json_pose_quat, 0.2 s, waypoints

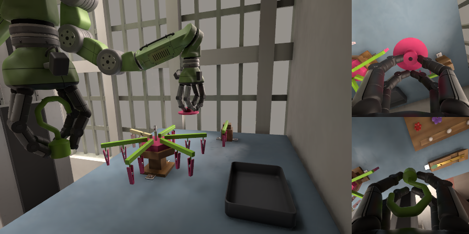R 488 -128 180, 0 0 -100, -9 -100 0, 24, tips 19 -20 147, 18 20 147, -18 9 143, -18 -10 144. L 450 373 152, 0 -1 -100, 25 97 -1, 23, tips 18 19 146, 18 -19 146, -18 -7 142, -18 7 142. Base. Camera 837 -264 283, -57 79 -21, 81 58 -5
{"right": {"position": [0.488, -0.128, 0.180], "rotation": [0.002, 0.999, -0.047, -0.002], "gripper": 0.024, "thumb": [0.019, -0.020, 0.147], "index": [0.018, 0.020, 0.147], "middle": [-0.018, 0.009, 0.143], "ring": [-0.018, -0.010, 0.144]}, "left": {"position": [0.450, 0.373, 0.152], "rotation": [0.001, -0.127, -0.992, 0.006], "gripper": 0.023, "thumb": [0.018, 0.019, 0.146], "index": [0.018, -0.019, 0.146], "middle": [-0.018, -0.007, 0.142], "ring": [-0.018, 0.007, 0.142]}, "base": [0.000, 0.000, 0.000]}

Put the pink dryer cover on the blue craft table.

{"right": {"position": [0.488, -0.129, 0.180], "gripper": 0.009, "thumb": [0.019, -0.012, 0.144], "index": [0.016, 0.009, 0.143], "middle": [-0.018, 0.010, 0.143], "ring": [-0.018, -0.010, 0.143]}, "left": {"position": [0.449, 0.386, 0.072], "rotation": [-0.002, -0.126, -0.992, 0.002], "gripper": 0.008, "thumb": [0.018, 0.009, 0.142], "index": [0.018, -0.004, 0.140], "middle": [-0.018, -0.005, 0.141], "ring": [-0.018, 0.004, 0.140]}}
